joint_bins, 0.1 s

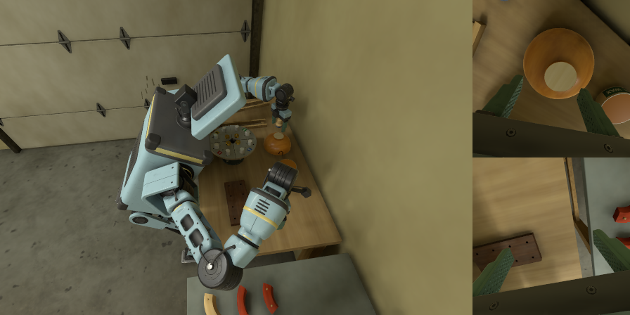R joints 140 70 -80 115 -73 111 -132, 420 -362 1025, 1 0 -100, 0 -100 0, 110. L joints 127 31 -83 80 92 -100 -109, 597 192 942, 0 0 -100, 38 -92 0, 75. Torso joints 332. Base. Camera 225 -749 1769, 9 66 -74, 99 -14 0

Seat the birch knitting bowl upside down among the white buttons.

129 128 129 127 129 129 128 255 128 126 126 128 128 131 130 175 126 128 128 128
